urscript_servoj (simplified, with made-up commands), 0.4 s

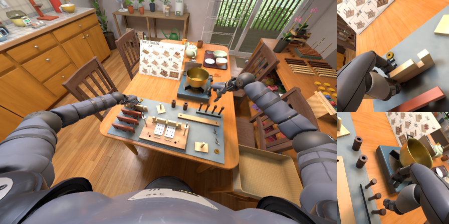R joints 53 43 -53 82 66 -59 -6, 638 -231 183, 0 0 -100, 82 57 0, 34, tips 15 22 125, 24 71 125, 6 71 126, -10 40 66, -21 39 59. L joints 58 45 -84 71 53 -33 32, 635 297 42, 0 1 -100, -98 18 0, 14, tips 15 -30 124, 24 -59 126, 7 -59 125, -10 -40 66, -21 -39 59. Torso joints 748. Base. Camera 123 6 700, 59 5 -80, 8 -100 0
right: servoj([0.9295, 0.7454, -0.9210, 1.4287, 1.1587, -1.0218, -0.1110])
right: rq_move(165)
right: set_thumb([0.015, 0.022, 0.125])
right: set_index([0.024, 0.071, 0.125])
right: set_middle([0.006, 0.071, 0.126])
right: set_ring([-0.010, 0.040, 0.066])
right: set_little([-0.021, 0.039, 0.059])
left: servoj([1.0036, 0.7899, -1.4713, 1.2415, 0.9187, -0.5714, 0.5601])
left: rq_move(217)
left: set_thumb([0.015, -0.030, 0.124])
left: set_index([0.024, -0.059, 0.126])
left: set_middle([0.007, -0.059, 0.125])
left: set_ring([-0.010, -0.040, 0.066])
left: set_little([-0.021, -0.039, 0.059])
set_torso([0.748])
set_base([0.000, 0.000, 0.0000])

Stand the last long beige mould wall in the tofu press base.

right: servoj([0.9301, 0.7442, -0.9213, 1.4275, 1.1585, -1.0225, -0.1111])
right: set_index([0.023, 0.071, 0.126])
right: set_middle([0.006, 0.072, 0.126])
left: servoj([1.0030, 0.7896, -1.4720, 1.2394, 0.9224, -0.5697, 0.5580])
left: rq_move(236)
left: set_thumb([0.015, -0.035, 0.124])
left: set_index([0.023, -0.057, 0.125])
left: set_middle([0.006, -0.056, 0.125])
set_base([0.000, 0.000, 0.0001])
